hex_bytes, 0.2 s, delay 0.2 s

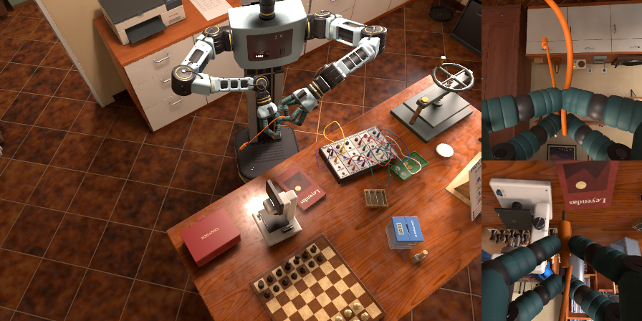R 66 1211 878, 27 75 -61, 89 5 45, 4, tips 19 -8 130, 19 13 131, -19 5 130, -19 -5 130. L 81 965 758, -77 51 -38, 45 0 -90, 0, tips 19 5 109, 19 -6 108, -19 -7 129, -19 6 129. Base. Camera 2265, -5 85 52, 100 6 0

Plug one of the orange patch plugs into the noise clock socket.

8038037F8800800800FFF8008008008008008008008008008008008007FE7F77FB800800800FFF800800800800800800800800800800800800914A1B924
